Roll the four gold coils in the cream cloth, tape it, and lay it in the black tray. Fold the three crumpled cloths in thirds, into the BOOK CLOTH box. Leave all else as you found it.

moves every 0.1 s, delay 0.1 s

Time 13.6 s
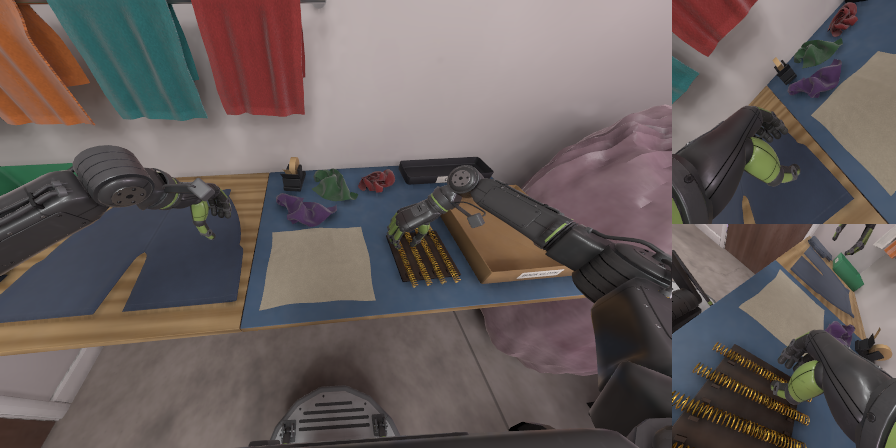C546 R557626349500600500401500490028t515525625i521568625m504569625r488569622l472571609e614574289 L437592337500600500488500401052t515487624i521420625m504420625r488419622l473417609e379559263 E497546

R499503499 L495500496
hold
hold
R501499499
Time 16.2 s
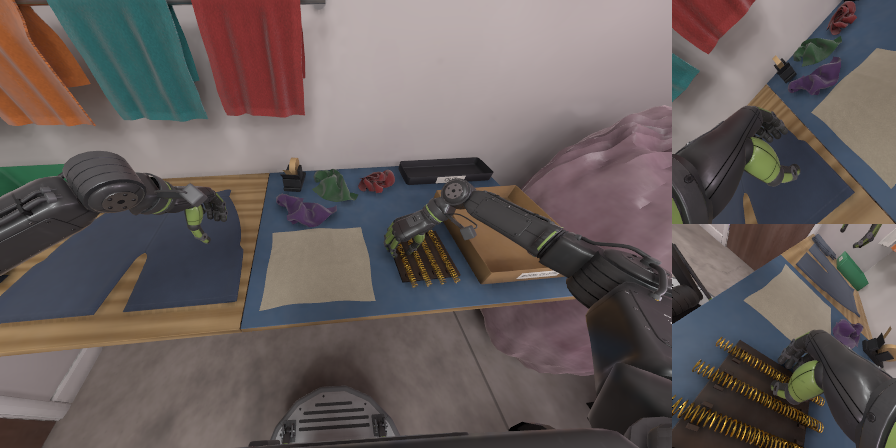C546 R556634348500600500401500489028t515525625i521568625m504569625r488569622l472571609e613577289 L435593336500600500488500401052t515487624i521420625m504420625r488419622l473417609e377559260 E497546

R500504499
R500503499
R500499499
Rt499500499
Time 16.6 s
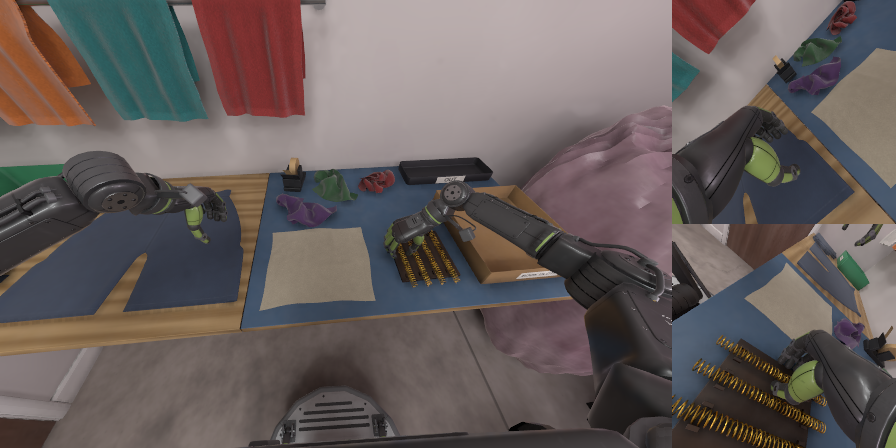C546 R556635348500600501401500489028t515525625i521568625m504569625r488569622l472571609e613578289 L435593336500600500488500401052t515487624i521420625m504420625r488419622l473417609e377559260 E497546

hold
hold
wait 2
Rt500503500i500496500m500495500r500495500l500495500
hold
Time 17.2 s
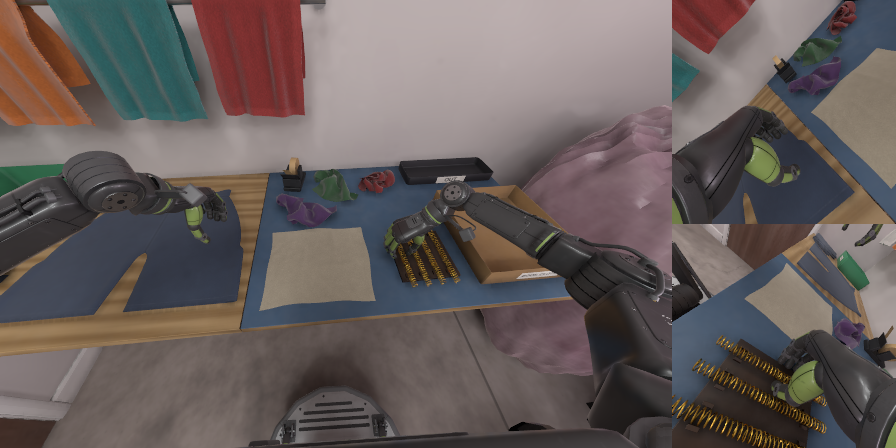C546 R556635348500600500401500489028t515525624i521568625m504569625r488569622l472571609e613578289 L435593336500600500488500401052t515487624i521420625m504420625r488419622l473417609e377559260 E497546

Rt500503501i500495500m500495500r500495500l500495500
Rt500503501i500495500m500495500r500495500l500495500
Rt500504500i500495500m500495500r500495500l500495500
Rt500505500i500495500m500495500r500494500l500495500
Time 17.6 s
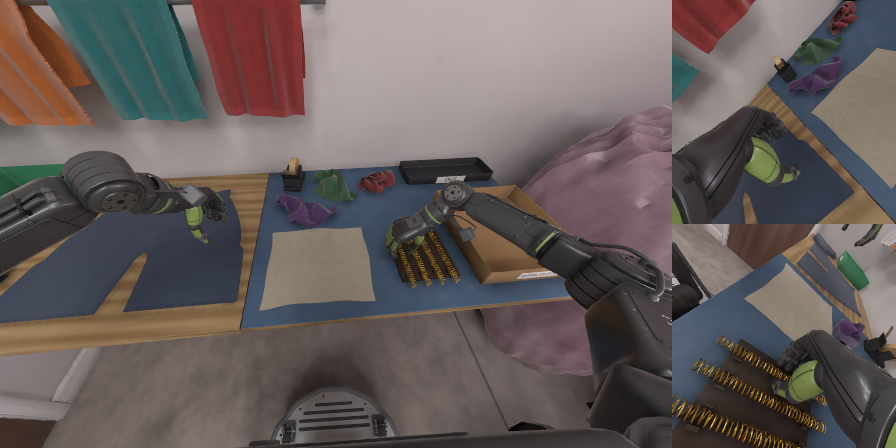C546 R556635348500600500401500489020t515528625i521563625m504562625r488562622l472565609e613578289 L435593336500600500488500401052t515487624i521420625m504420625r488419622l473417609e377559260 E497546

Rt500501500i500495500m500495500r500494500l500495500
Ri500495500m500495500r500494500l500495500
Ri500495500m500500499r500500499l500495500
Rt500506499i500499500m500499500r500498499l500495500
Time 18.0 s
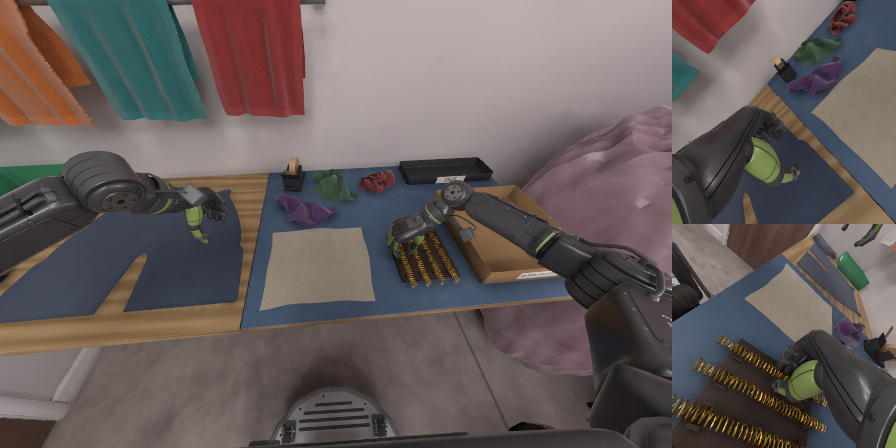C546 R556635348500600501401500489014t515528625i521557626m504557626r487556622l472558609e613578289 L435593336500600500488500401052t515487624i521420625m504420625r488419622l473417609e377559260 E497546

Rt501511497i500498499m500499499
Rt501514496i500497498m500497499r500499500
Rt501512497i500496498r500498499
Ri499495498
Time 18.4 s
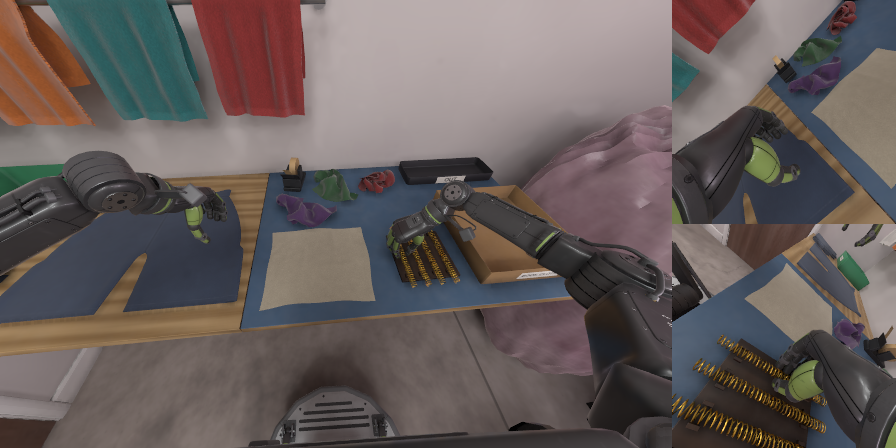C546 R556635348500600501401500489012t515530625i521557626m504557625r487556622l472553609e613578289 L435593336500600500488500401052t515487624i521420625m504420625r488419622l473417609e377559260 E497546

hold
hold
hold
hold
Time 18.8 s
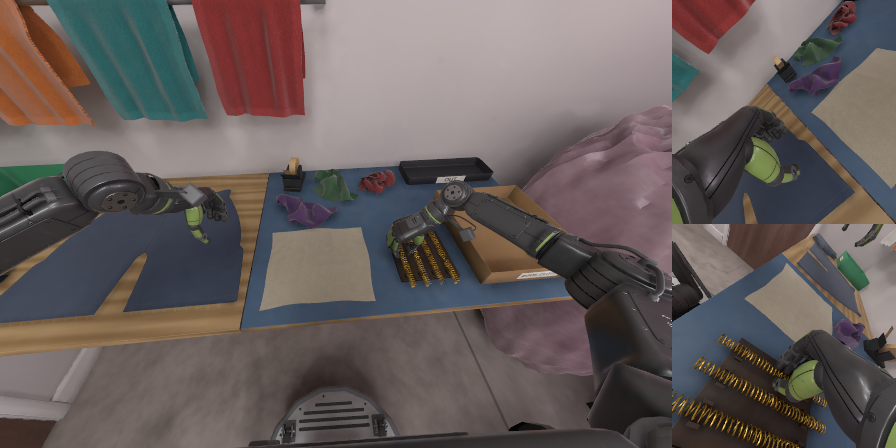C546 R556635348500600501401500489012t515530625i521557625m504557625r487556622l472553609e613578289 L435593336500600500488500401052t515487624i521420625m504420625r488419622l473417609e377559260 E497546

hold
hold
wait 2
R500497499
R500494499
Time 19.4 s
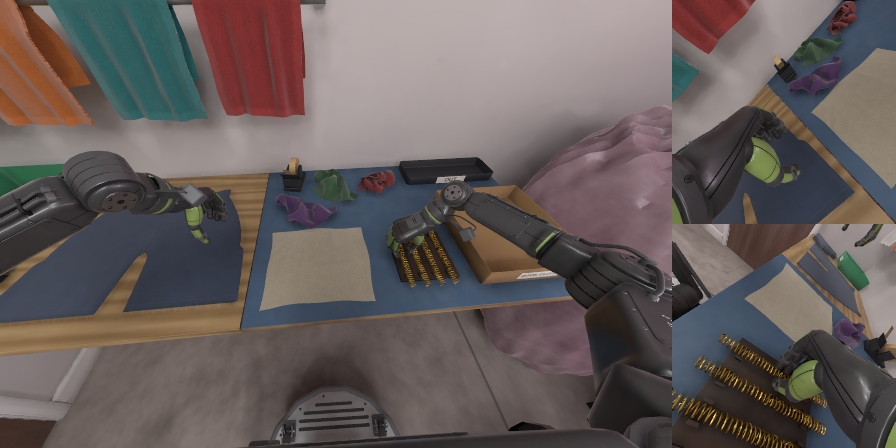C546 R556635348500600501401500489012t515530625i520557625m504557625r487556621l472553609e613578289 L435593336500600500488500401052t515487624i521420625m504420625r488419622l473417609e377559260 E497546

R501489499
R501485499
R499484499t499510497m500496498
R497484499500502500500
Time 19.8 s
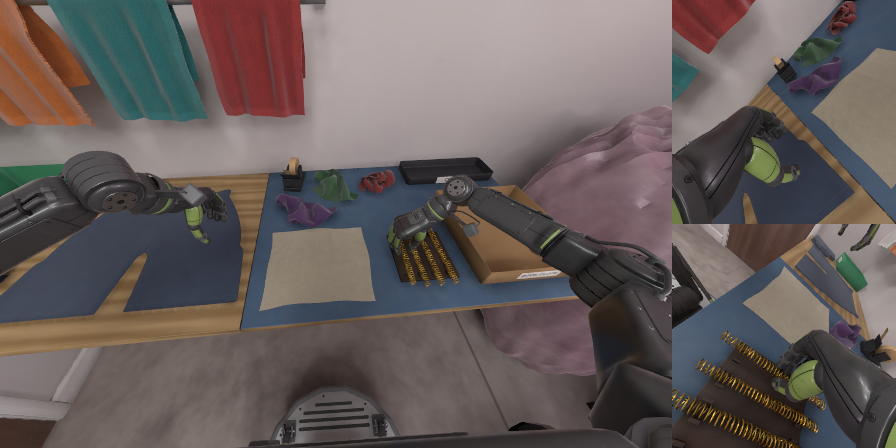C546 R556630348500600501401500489012t515531625i520558626m504557625r487555621l472553609e613576289 L435593336500600500488500401052t515487624i521420625m504420625r488419622l473417609e377559260 E497546

R492484498500506500500
R486485496500510500500
R480487494499514500500
R476489493499517500500
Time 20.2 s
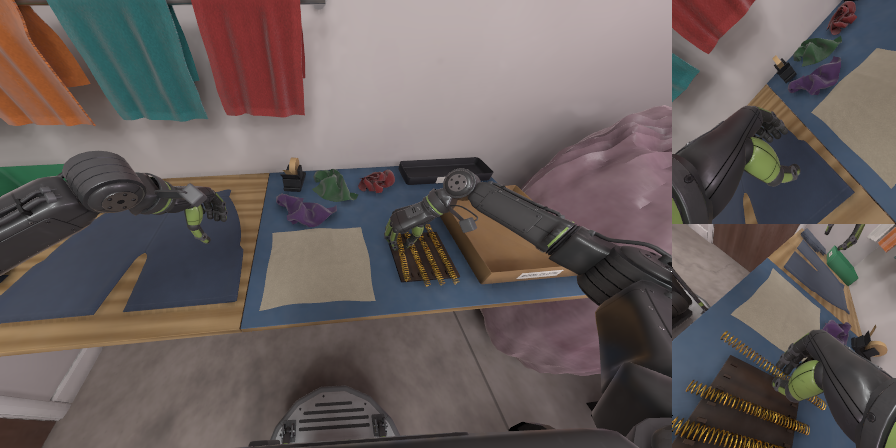C546 R551624347500600500400500500012t515530624i520557625m504557625r487555621l472553609e615574288 L435593336500600500488500401052t515487624i521420625m504420625r488419622l473417609e377559260 E497546

R475492493500518500500
R476496494500517500500
R479498494500516500500e500495502
R480499494500516500500e500495502
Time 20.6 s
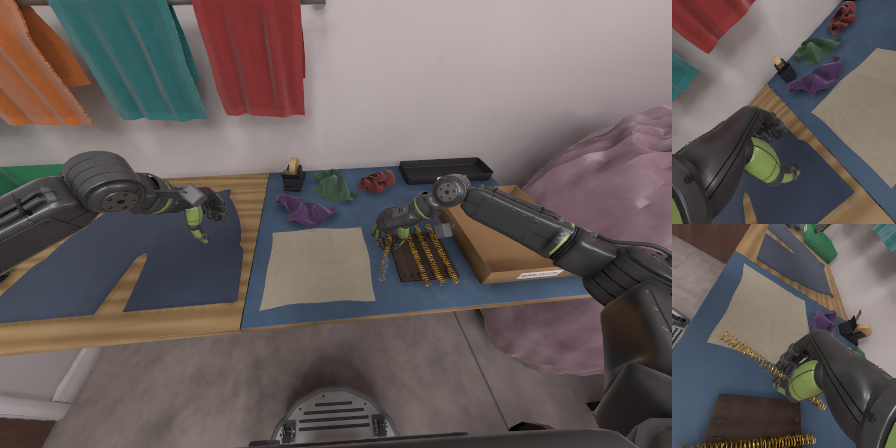C546 R541622345500600499403501525012t515530624i520557625m504557625r487555621l472553609e616573287 L435593336500600500488500401052t515487624i521420625m504420625r488419622l473417609e377559260 E497546

R482499494500515500500e498500502
R481499494500515500500e496503503
R481499495500515500500e494503505
R482500495500515500500e493502506
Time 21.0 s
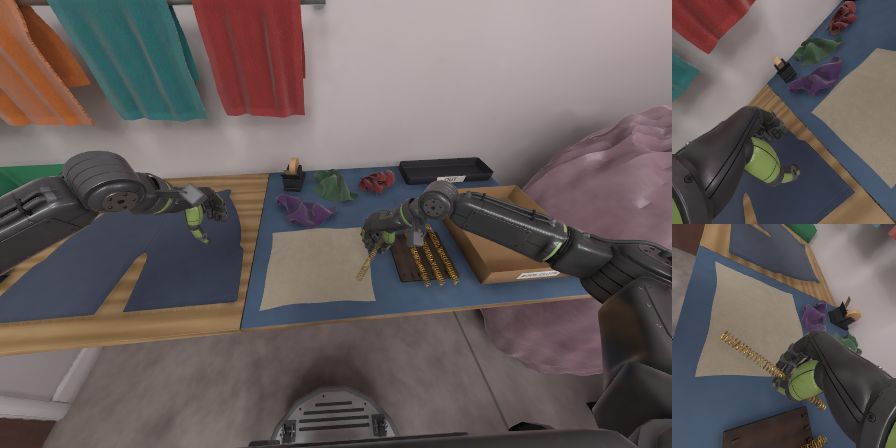C546 R533622342501600499412501547012t515530624i520557625m504557625r487555621l472553609e615573289 L435593336500600500488500401052t515487624i521420625m504420625r488419622l473417609e377559260 E497546

R482500495501515500500
R482499494501515500500
R483500494500515500500t498510498i500494498
R482500494500515501500
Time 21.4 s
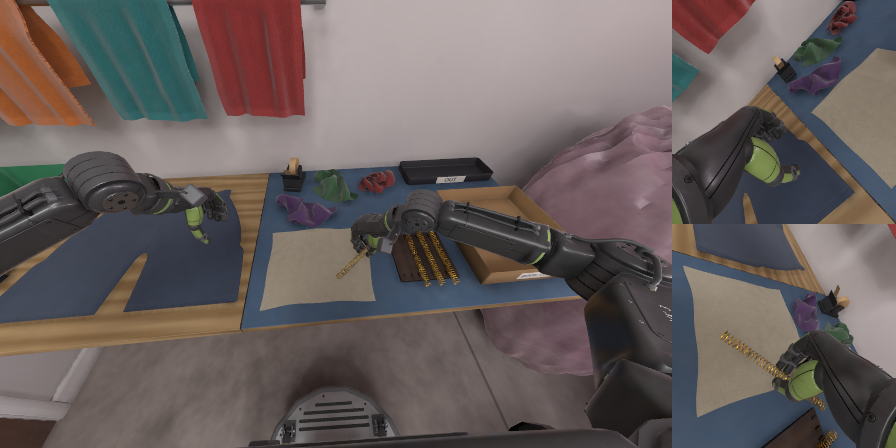C546 R525622341501600500424500565012t515530624i520557625m504557625r487555621l472553609e611574291 L435593336500600500488500401052t515487624i521420625m504420625r488419622l473417609e377559260 E497546

R482500495500515500500
R482500495500515500500
R482500495500515500500
R481501494500515500500
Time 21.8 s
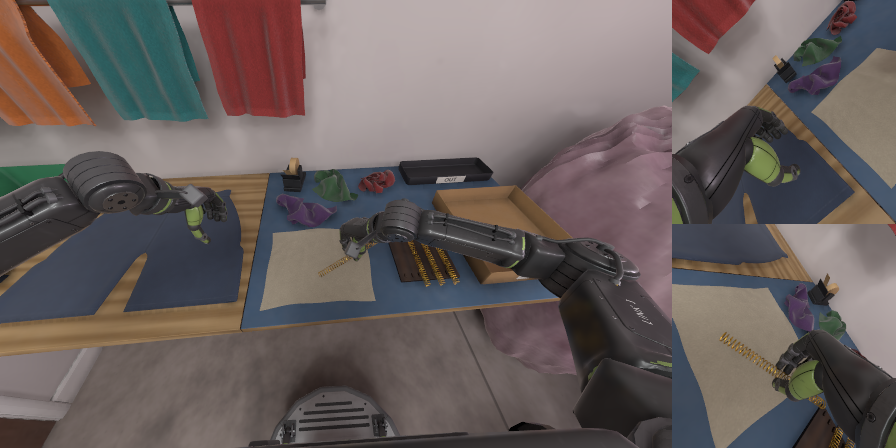C546 R517623339500600500440500580012t514530625i521557625m504557625r487555621l472553609e605578295 L435593336500600500488500401052t515487624i521420625m504420625r488419622l473417609e377559260 E497546

R480501494500515500500
R480501494500515500500e474507512
R480501494500515500500
R480502495500515500500
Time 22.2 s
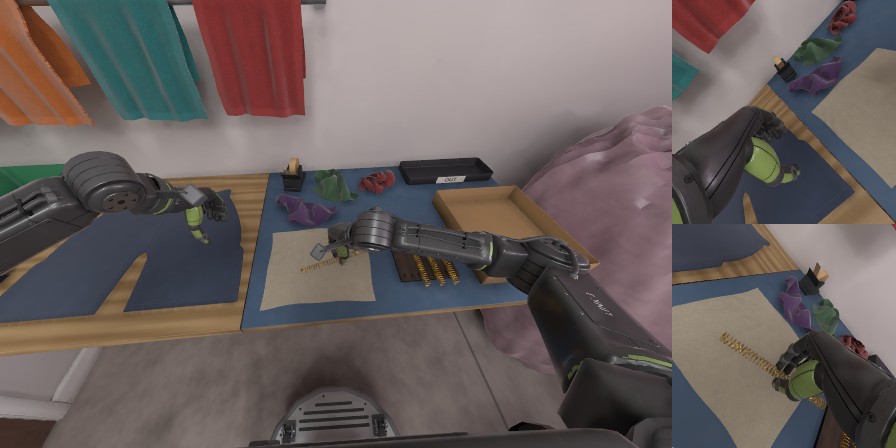C546 R508624337500600500460500592012t514530625i521557625m504557625r487555621l472553609e595582300 L435593336500600500488500401052t515487624i521420625m504420625r488419622l473417609e377559260 E497546

R480505494500514500500
R480508494500513500500
R482512495500512500500
R484514495501511500500
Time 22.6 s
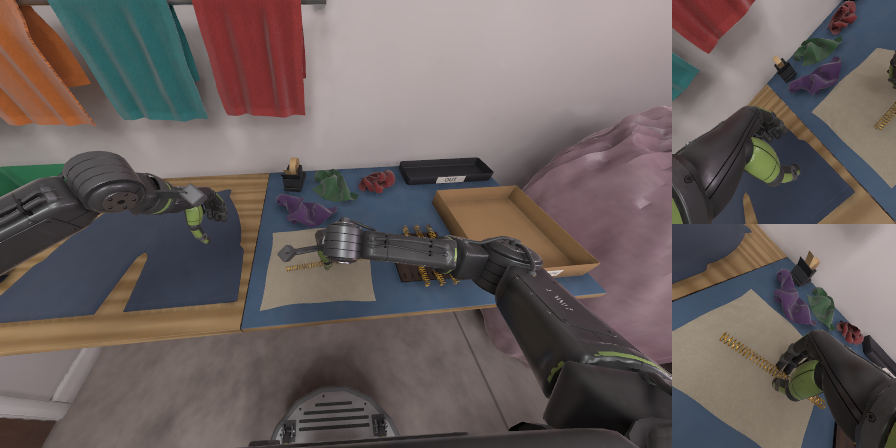C546 R499627335500600499480501598012t514530625i521557625m504557625r487555621l472553609e582586304 L435593336500600500488500401052t515487624i521420625m504420625r488419622l473417609e378559260 E497546

R487513496501508500500
R490510497500506500500
R494506498500504500500
R497503498500502500500
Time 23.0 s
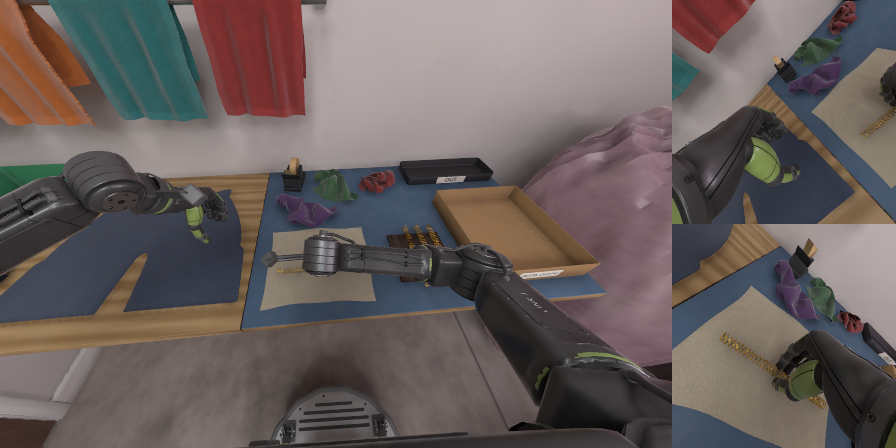C546 R494632334500600500491500600012t514530625i521557625m504557625r487555621l472553609e572591303 L436593336500600500488500401052t515487624i521420625m504420625r488419622l473417609e378559260 E497546

R499501499500501500500
R500500499
hold
hold
hold
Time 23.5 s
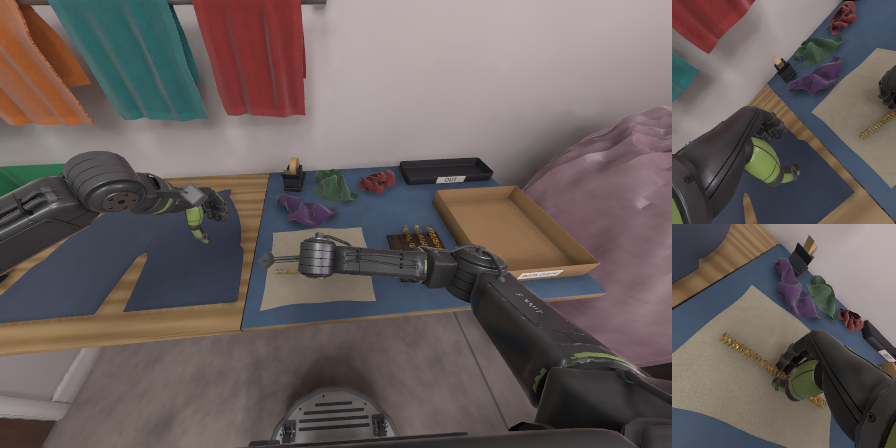C546 R493633334501600500493500600012t514530625i521557625m504557625r487555621l472553609e571592303 L436593336500600500488500401052t515487624i521420625m504420625r488419622l473417609e378559260 E497546

R501500500
R501502500
R501503499
R501503499
R501502500
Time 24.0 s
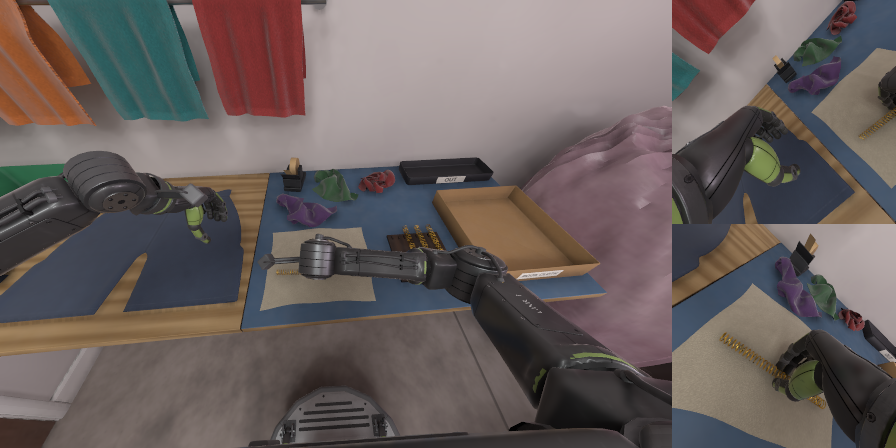C546 R493634334501600500493500600012t514530625i521557625m504557625r487555621l472553609e571592303 L436593336500600500488500401052t515487624i521420625m504420625r488419622l473417609e378559260 E497546

R502502500
R502502499500500501500
R501503499e501499501
R500503499
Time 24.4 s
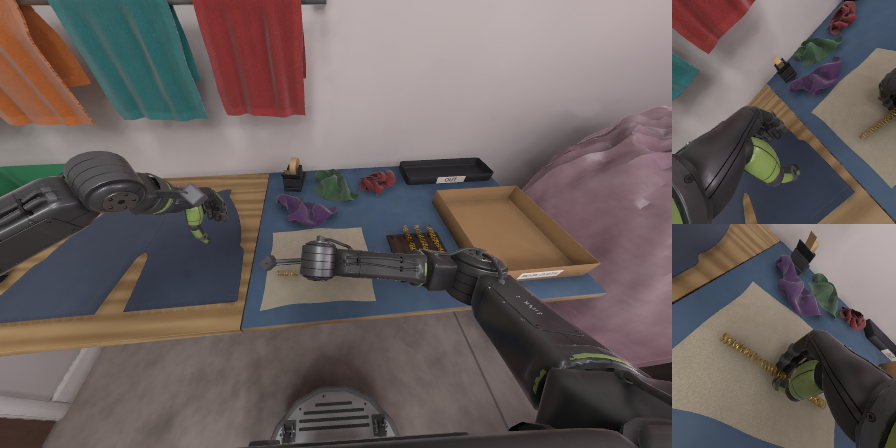C546 R493636334500600500493500600012t514530625i521557625m504557625r487555621l472553609e571593302 L436593336500600500488500401052t515487624i521420625m504420625r488419622l473417609e378559260 E497546

R501502500
R501502499
R501503499
Rt501512497m501497499r501499500
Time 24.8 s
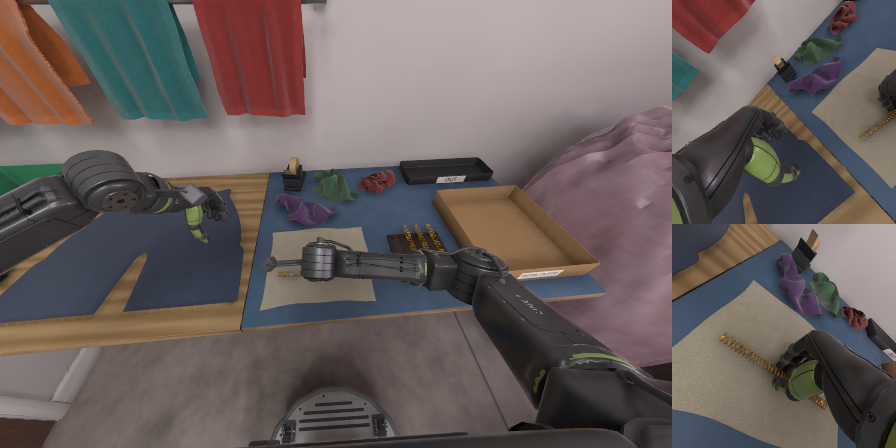C546 R493637334500600500493500600012t514530625i521557625m504557625r487555621l472553609e571593303 L435593336500600500488500401052t515487624i521420625m504420625r488419622l473417609e378559260 E497546

R501499499
hold
R501499499
hold
hold
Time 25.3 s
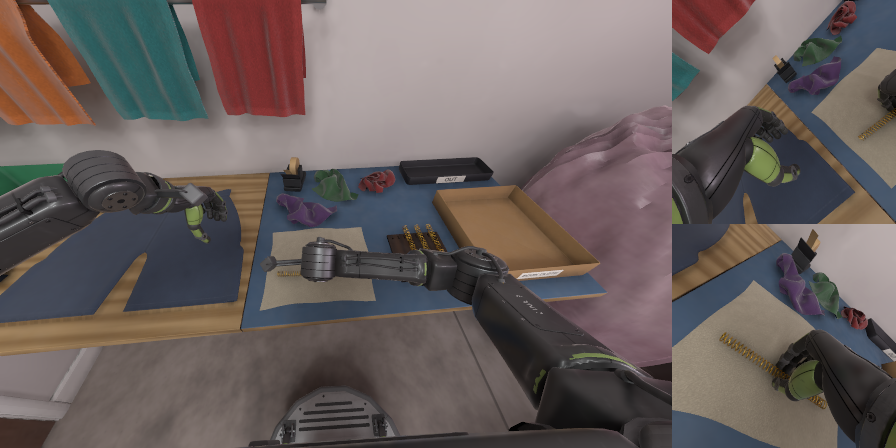C546 R493637334500600500492500600012t515530625i521557625m504557625r488556622l472553609e571593303 L436593336500600500488500401052t515487624i521420625m504420625r488419622l473417609e378559260 E497546

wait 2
R501499499501498500500
R501499499501497500500
R501499499500497500500
hold
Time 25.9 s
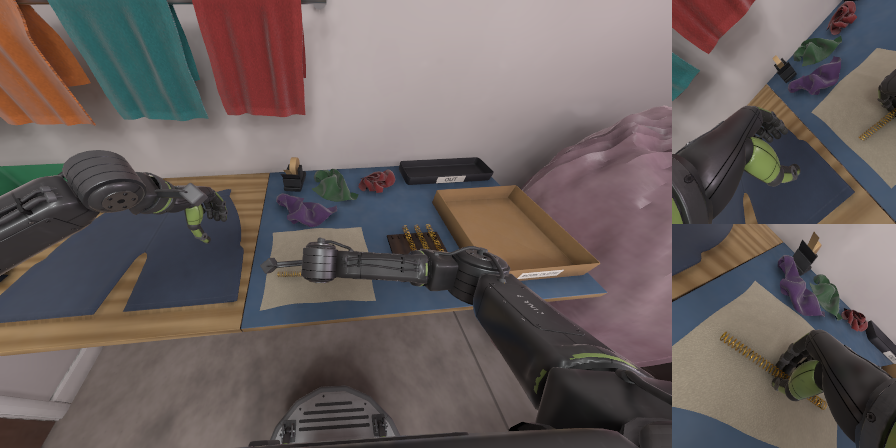C546 R493637334500600500490500600012t515530625i521557625m504557625r488555622l472553609e572593303 L436593336500600500488500401052t515487624i521420625m504420625r488419622l473417609e378559260 E497546

hold
hold
Rt500508498i500498499m500500499r500502500l500503500
Rt500502499i500504500m500505500r500504500l500510501
Rt500497499i500508500m500508500r500509500l500512500
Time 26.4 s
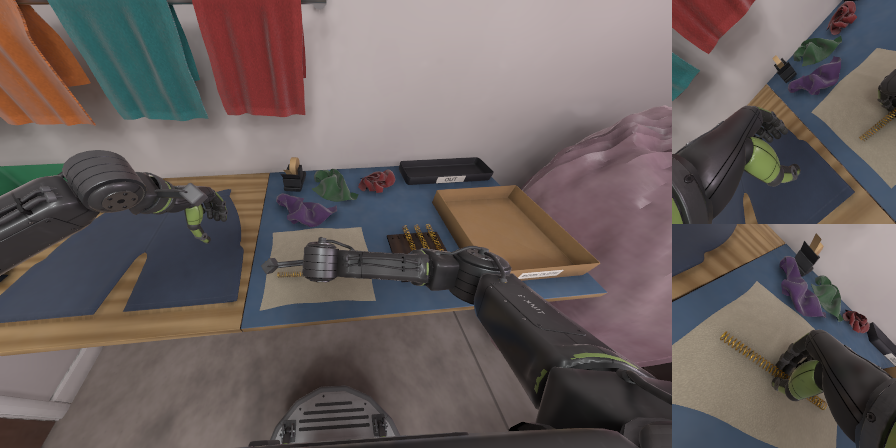C546 R493637334500600500489500599012t515530625i521558626m504557625r488556622l472554609e572592303 L436593336500600500488500401052t515487624i521420625m504420625r488419622l473417609e378559260 E497546

Ri500508499m500508500r500507500
Rt499496500i500505500r500507500l501507499
Rt500498500
hold
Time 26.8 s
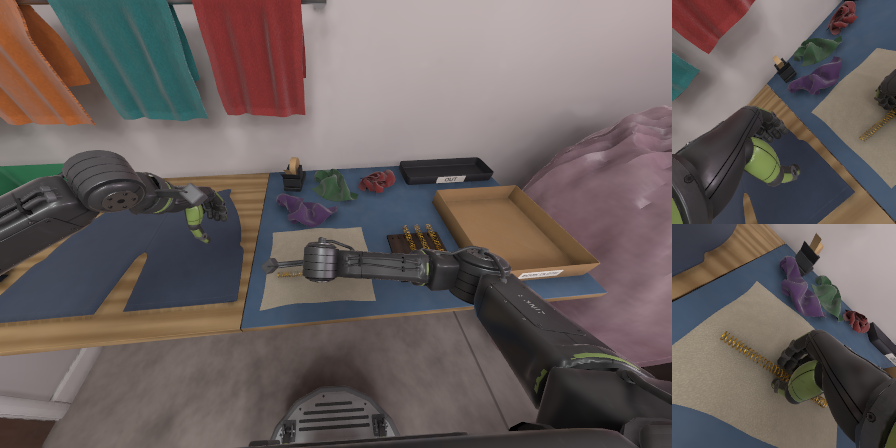C546 R493637334500600500489500599023t515528624i521566625m504566625r488565622l472566609e572592303 L436593336500600500488500401052t515487624i521420625m504420625r488419622l473417609e378559260 E497546

hold
hold
R501498499
R501496499
R501493500
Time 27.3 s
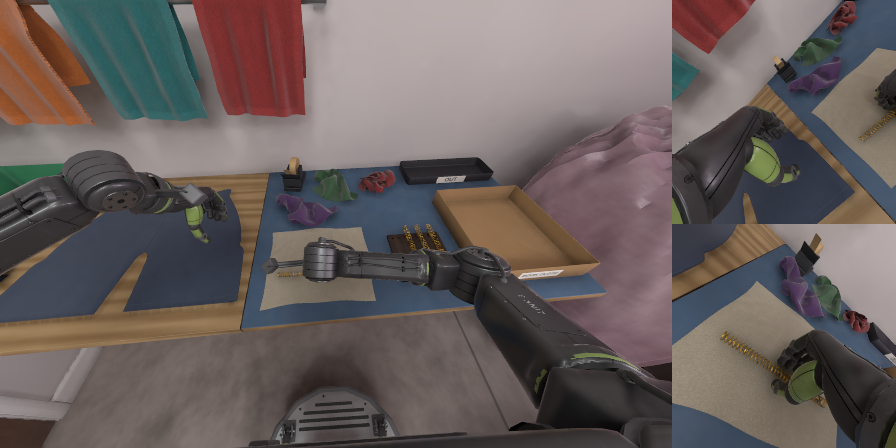C546 R493637334500600500489500599024t515527624i521567626m504567625r488567622l473568609e572592303 L436593336500600500488500401052t515487624i521420625m504420625r488419622l473417609e378559260 E497546

R501488500
R501483499
R504482499500498500500
R509482501500496500500
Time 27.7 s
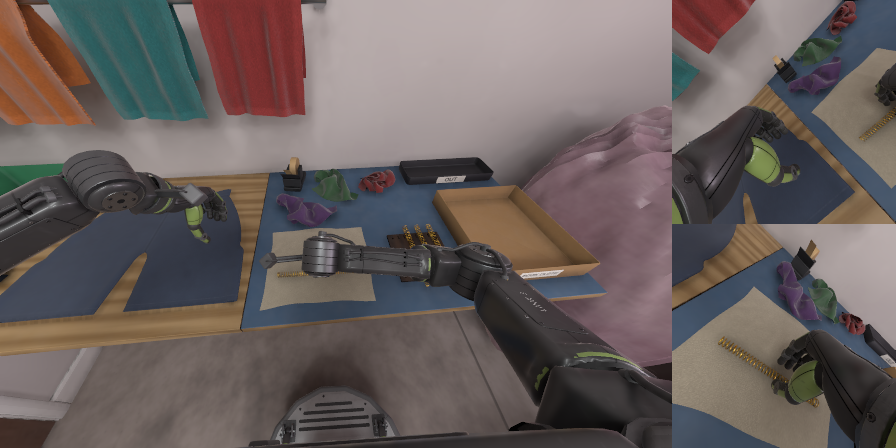C546 R493631334500600500488500599024t515527624i521567626m504567625r488567622l473568609e572591304 L436593336500600500488500401052t515487624i521420625m504420625r488419622l473417609e378559260 E497546

R521483504501490500500
R531485506500484501500
R536489507500482501500e548483492
R535493507500482500500
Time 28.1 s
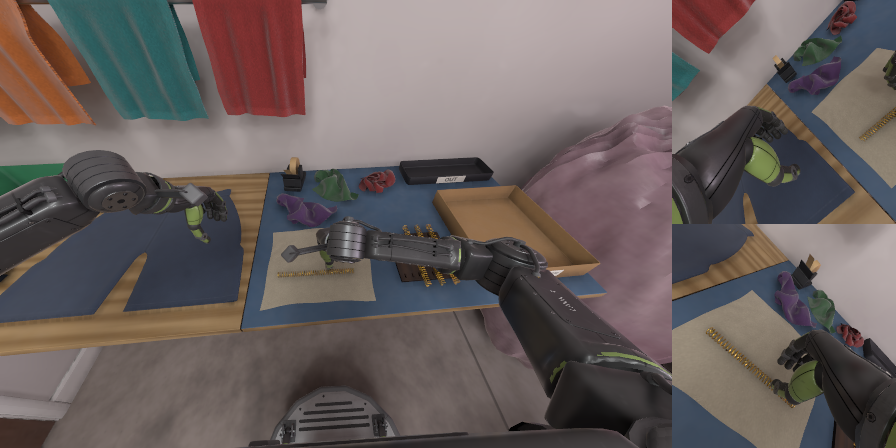C546 R503625336500600500471500596024t515527624i521567626m504567625r488567622l473568609e583586303 L436593336500600500488500401052t515487624i521420625m504420625r488419622l473417609e378559260 E497546

R532497506500482500500
R528498506500483500500
R526499505500484500500
R525500505500484500500
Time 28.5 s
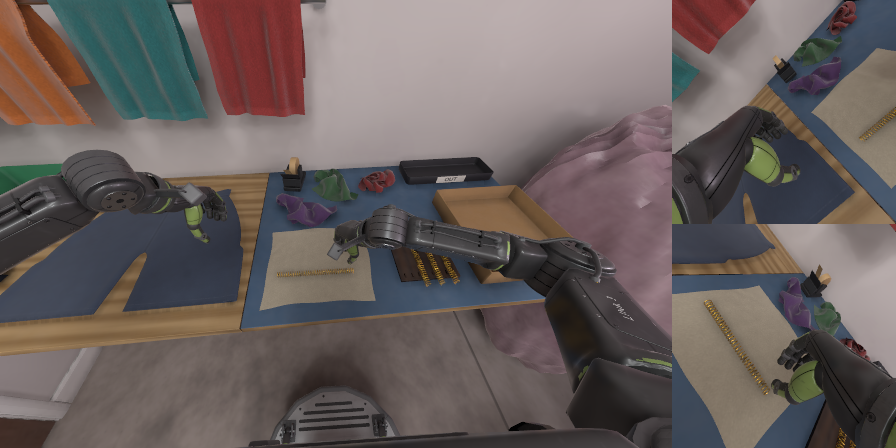C546 R515624339500600500448500585024t515527624i521567626m504567625r488567622l473568609e600580298 L435592336500600500488500401052t515487624i521420625m504420625r488419622l473417609e377559260 E497546

R525500505500484500500
R524500505500484500500
R523499504500483500500
R524499504500483500500
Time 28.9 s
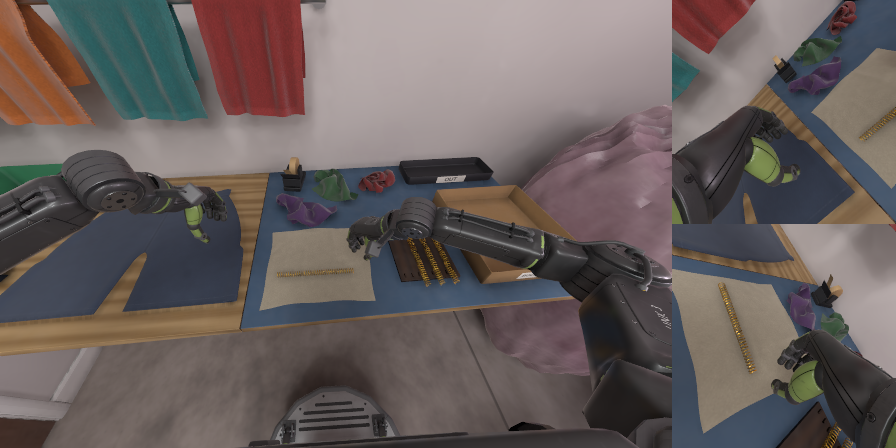C546 R525624341500600500429500570024t515527624i521567626m504567625r488567622l473568609e610576292 L435592336500600500488500401052t515487624i521420625m504420625r488419622l473417609e377559260 E497546

R523499504500484500500
R523500505500484500500e510490493
R523500505501484500500
R523499505501483500500
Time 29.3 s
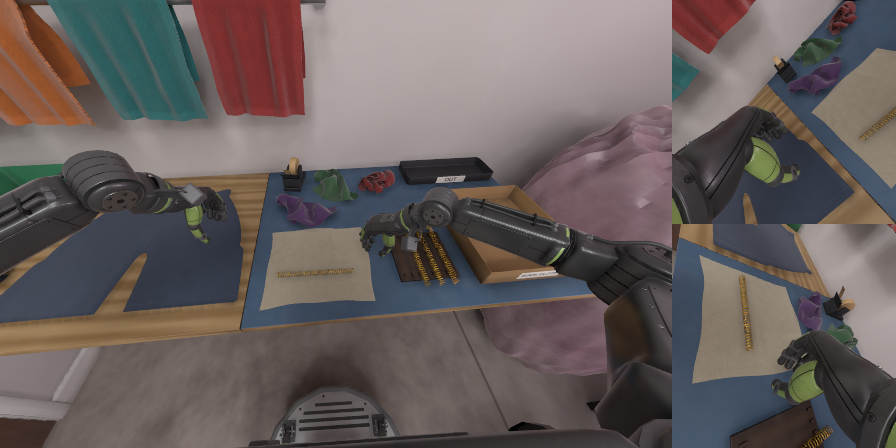C546 R535624343500600500414500551024t515527624i521567626m504567625r488567622l473568609e616572288 L435593336500600500488500401052t515487624i521420625m504420625r488419622l473417609e377559260 E497546

R524500504500483500500
R524499504500484500500
R525499504500484500500
R525499504500483500500
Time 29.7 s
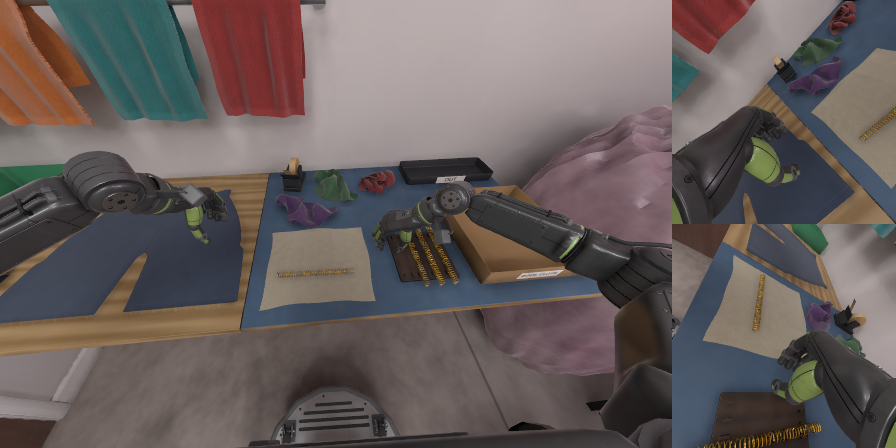C546 R546624345499600500404499529024t515527624i521567626m504567625r488567622l473568609e618571285 L435593336500600500488500401052t515487624i521420625m504420625r488419622l473417609e377559260 E497546

R526501504500483500500
R526503504500484500500
R525507504501486500500
R522509504501488500500
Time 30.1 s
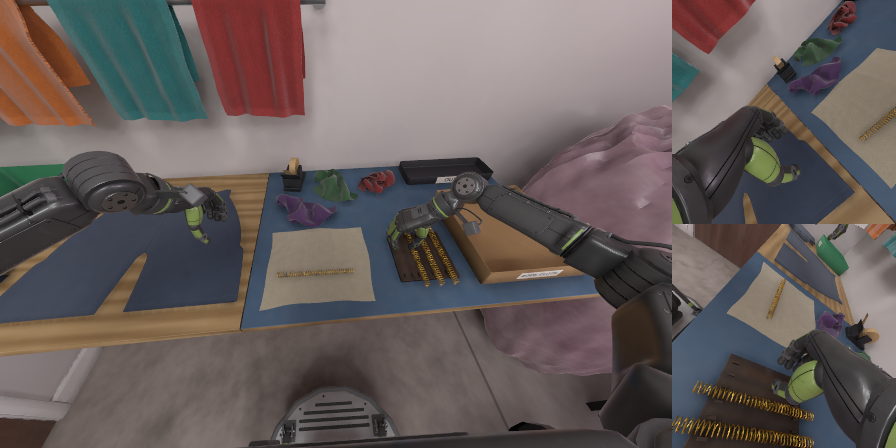C546 R557625347499600500400499505024t515527624i521567626m504567625r488567622l473568609e618572285 L435593336500600500488500401052t515487624i521420625m504420625r488419622l473417609e377559260 E497546

R519509503500490499500
R515507502500492499500
R510505501500494500500
R506502500
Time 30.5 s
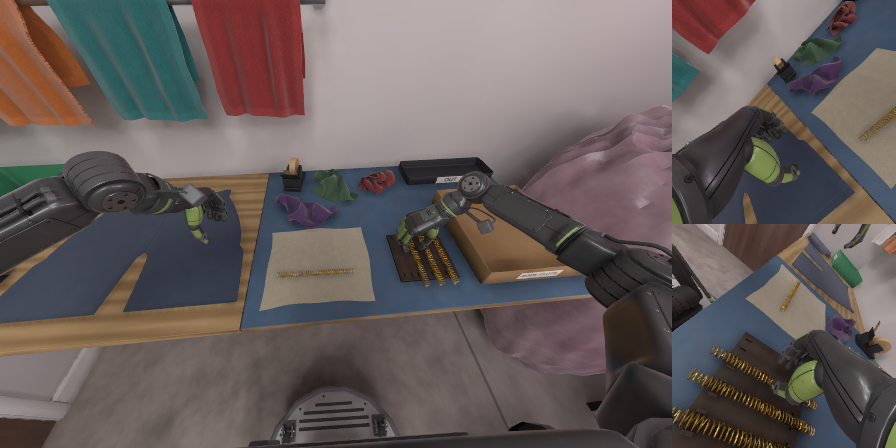C546 R564629349499600500400499491024t515527624i521567626m504567625r488567622l473568609e616574287 L435593336500600500488500401052t515487624i521420625m504420625r488419622l473417609e377559260 E497546

R502500499500499499500
hold
R500499499
hold
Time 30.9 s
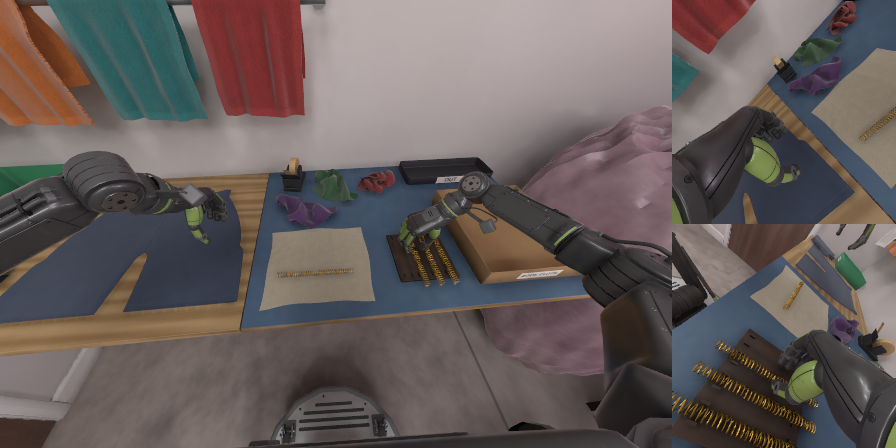C546 R565630349500600500401500489024t515527624i521567626m504567625r488567622l473568609e616574287 L435593336500600500488500401052t515487624i521420625m504420625r488419622l473417609e377559260 E497546

hold
R500501499
R500503499
R500504499500499500500
R500504499
R499505499
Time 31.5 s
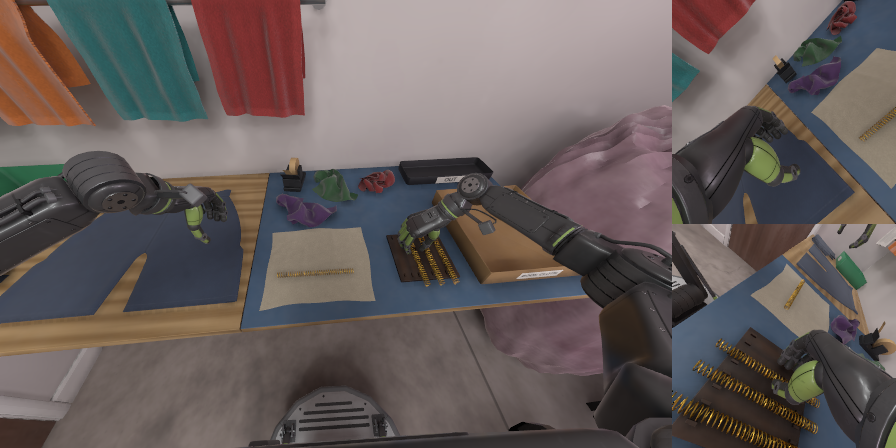C546 R565631349500600500401500489024t515527624i521567626m504567625r488567622l473568609e615574287 L435593336500600500488500401052t515487624i521420625m504420625r488419622l473417609e377559260 E497546

R500505499e499499502
R500505499500499500500
R500504499
R500503499
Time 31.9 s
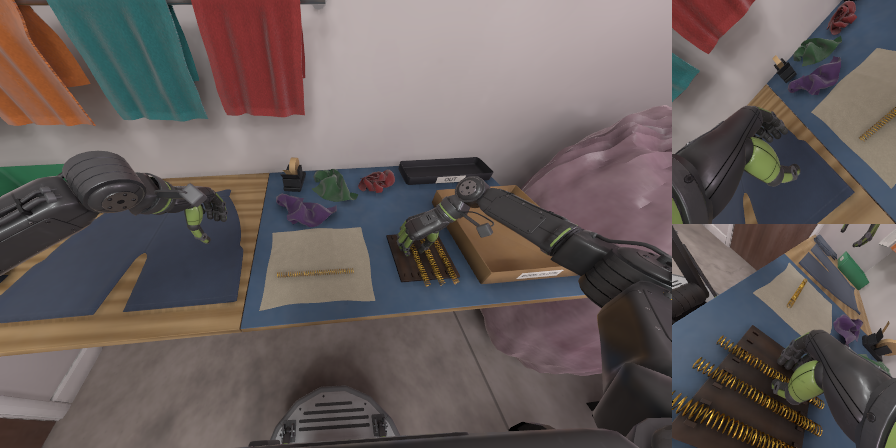C546 R565634349500600500401500488024t515527624i521567626m504567625r488567622l473568609e615574288 L435593336500600500488500401052t515487624i521420625m504420625r488419622l473417609e377559260 E497546

R500501499
R500500499t500501500
hold
hold
